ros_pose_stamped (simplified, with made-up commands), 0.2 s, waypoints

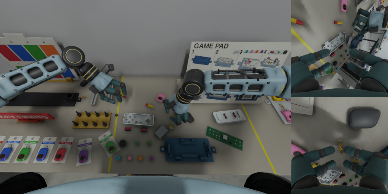R 375 -121 792, -7 16 -98, -91 -40 0, 17, tips 19 -16 109, 19 16 109, -19 16 109, -19 -17 109. L 399 99 889, -29 -64 -71, -29 -64 71, 38, tips 19 27 111, 19 -27 111, -19 -27 111, -19 27 111. Base. Head 0 56. Camera 124 0 1321, 56 0 -83, 0 -100 0
right_pose: {position: {x: 0.3753, y: -0.1211, z: 0.7916}, orientation: {x: -0.835, y: 0.543, z: 0.074, w: 0.049}}
right_gripper: {position: 0.0166}
right_thumb: {thumb_x: 0.0187, thumb_y: -0.0164, thumb_z: 0.1091}
right_index: {index_x: 0.0186, index_y: 0.0163, index_z: 0.1091}
right_middle: {middle_x: -0.0186, middle_y: 0.0161, middle_z: 0.1092}
right_ring: {ring_x: -0.0186, ring_y: -0.0166, ring_z: 0.1093}
left_pose: {position: {x: 0.3988, y: 0.0989, z: 0.8893}, orientation: {x: 0.903, y: -0.196, z: -0.082, w: 0.373}}
left_gripper: {position: 0.0379}
left_thumb: {thumb_x: 0.0186, thumb_y: 0.0272, thumb_z: 0.1115}
left_index: {index_x: 0.0186, index_y: -0.0270, index_z: 0.1112}
left_middle: {middle_x: -0.0186, middle_y: -0.0269, middle_z: 0.1115}
left_ring: {ring_x: -0.0186, ring_y: 0.0270, ring_z: 0.1115}
base: {forward: 0.0000, left: 0.0000, turn_left: 0.000}
head: {pan: 0.001, tilt: 0.979}

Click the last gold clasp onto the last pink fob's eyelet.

right_pose: {position: {x: 0.3752, y: -0.1209, z: 0.7752}, orientation: {x: -0.831, y: 0.549, z: 0.075, w: 0.049}}
right_gripper: {position: 0.0165}
right_thumb: {thumb_x: 0.0187, thumb_y: -0.0164, thumb_z: 0.1090}
right_index: {index_x: 0.0186, index_y: 0.0162, index_z: 0.1092}
right_middle: {middle_x: -0.0186, middle_y: 0.0163, middle_z: 0.1094}
right_ring: {ring_x: -0.0186, ring_y: -0.0164, ring_z: 0.1096}
left_pose: {position: {x: 0.3988, y: 0.0990, z: 0.8893}, orientation: {x: 0.903, y: -0.196, z: -0.082, w: 0.374}}
left_gripper: {position: 0.0378}
left_thumb: {thumb_x: 0.0186, thumb_y: 0.0275, thumb_z: 0.1119}
left_index: {index_x: 0.0186, index_y: -0.0278, index_z: 0.1119}
left_middle: {middle_x: -0.0186, middle_y: -0.0271, middle_z: 0.1116}
left_ring: {ring_x: -0.0186, ring_y: 0.0267, ring_z: 0.1117}
head: {pan: -0.001, tilt: 0.977}
